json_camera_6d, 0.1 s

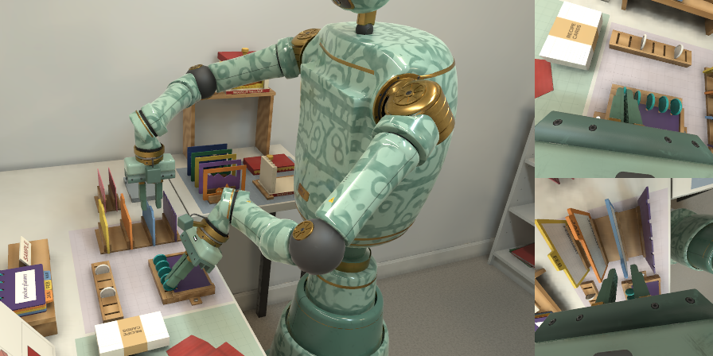R -284 63 1250, -7 90 44, 91 -12 39, 24. L -205 220 1105, -65 76 9, -40 -44 81, 3. Base. Camera 1546, 8 -89 -44
{"right": {"position": [-0.284, 0.063, 1.250], "rotation": [-0.402, -0.429, 0.809, 0.913, -0.118, 0.391], "gripper": 0.024}, "left": {"position": [-0.205, 0.220, 1.105], "rotation": [-0.653, -0.484, -0.583, -0.396, -0.438, 0.807], "gripper": 0.003}, "base": [0.000, 0.000, 0.000]}

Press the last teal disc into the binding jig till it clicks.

{"right": {"position": [-0.284, 0.068, 1.252], "rotation": [-0.401, -0.430, 0.809, 0.913, -0.117, 0.390], "gripper": 0.024}, "left": {"position": [-0.206, 0.221, 1.109], "rotation": [-0.655, -0.483, -0.581, -0.397, -0.434, 0.808], "gripper": 0.000}, "base": [0.000, 0.000, 0.000]}
